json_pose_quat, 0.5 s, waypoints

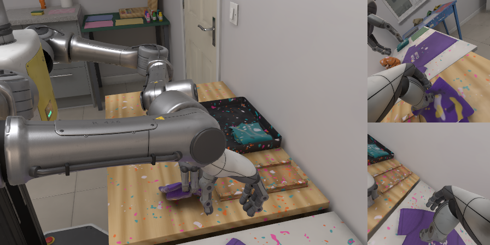R 514 -497 981, -8 1 -100, 100 0 -8, 59, tips 12 13 134, 25 88 135, 7 88 135, -11 89 131. L 477 -294 873, -1 9 -100, -1 100 9, 2, tips 18 -45 132, 24 -62 134, 6 -63 134, -11 -60 131. Base. Camera 350 -932 1427, 17 85 -49, 98 -22 -4
{"right": {"position": [0.514, -0.497, 0.981], "rotation": [0.032, -0.705, -0.708, 0.027], "gripper": 0.059, "thumb": [0.012, 0.013, 0.134], "index": [0.025, 0.088, 0.135], "middle": [0.007, 0.088, 0.135], "ring": [-0.011, 0.089, 0.131]}, "left": {"position": [0.477, -0.294, 0.873], "rotation": [0.003, 0.004, -0.999, -0.045], "gripper": 0.002, "thumb": [0.018, -0.045, 0.132], "index": [0.024, -0.062, 0.134], "middle": [0.006, -0.063, 0.134], "ring": [-0.011, -0.060, 0.131]}, "base": [0.000, 0.000, 0.000]}

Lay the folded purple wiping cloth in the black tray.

{"right": {"position": [0.515, -0.497, 0.981], "thumb": [0.013, 0.013, 0.134], "middle": [0.007, 0.089, 0.135], "ring": [-0.011, 0.088, 0.131]}, "left": {"position": [0.485, -0.265, 0.933], "rotation": [-0.008, 0.003, -0.999, -0.047], "gripper": 0.000, "thumb": [0.018, -0.049, 0.131], "index": [0.024, -0.058, 0.133], "middle": [0.006, -0.061, 0.134], "ring": [-0.011, -0.059, 0.131]}}
